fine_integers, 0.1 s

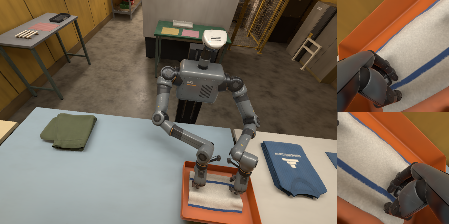R 599 53 35, -24 -1 -97, 97 0 -24, 21, tips 17 28 124, 25 65 125, 6 66 124, -14 66 121. L 603 247 35, -25 0 -97, -97 0 25, 20, tips 17 -28 124, 25 -65 125, 6 -65 125, -14 -66 121. Base. Camera 937 -169 959, -68 -1 -74, -10 99 8
59895,5251,3458,-20930,-20974,2653,2101,1656,2777,12366,2514,6501,12476,560,6555,12429,-1426,6572,12085,60266,24714,3453,20859,-20869,-2668,2036,1683,-2828,12366,2516,-6515,12463,560,-6512,12454,-1424,-6554,12098,0,0,0

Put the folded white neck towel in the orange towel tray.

60546,5282,3398,-20924,-20980,2636,2201,1713,2846,12430,2515,6707,12480,560,6534,12459,-1440,6527,12084,60828,24791,3339,20865,-20867,-2668,2145,1688,-2785,12393,2519,-6621,12489,560,-6536,12508,-1464,-6603,12106,1,0,-4
